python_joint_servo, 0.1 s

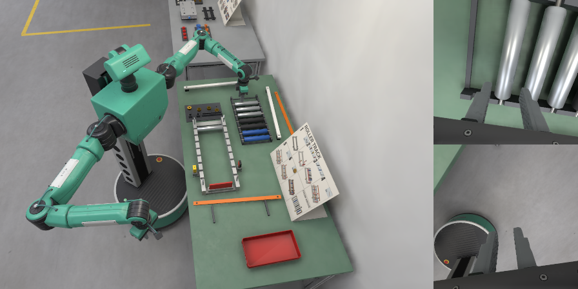R joints 95 80 -83 109 -85 100 -149, 488 -478 192, 0 0 -100, -2 -100 0, 22. L joints 74 95 -80 112 89 -84 56, 414 560 80, 0 0 -100, 62 -78 0, 39. Torso joints 603. Base. Camera 908 -717 1350, -28 54 -80, 87 49 3
right.servo_j([1.652, 1.393, -1.453, 1.899, -1.491, 1.751, -2.604])
right.gripper.move(0.022)
left.servo_j([1.284, 1.660, -1.397, 1.957, 1.555, -1.458, 0.972])
left.gripper.move(0.039)
torso.move(0.603)
base.move(0.000, 0.000, 0.000)

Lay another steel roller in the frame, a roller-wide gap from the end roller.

left.servo_j([1.260, 1.599, -1.408, 1.842, 1.540, -1.426, 0.909])
